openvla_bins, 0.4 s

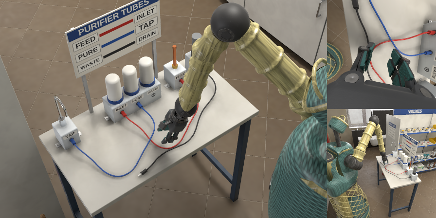R 11 104 2015, -32 50 80, -29 -86 42, 46. Camera 1707, -3 -64 -77

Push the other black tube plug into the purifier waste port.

96 181 97 135 97 87 106
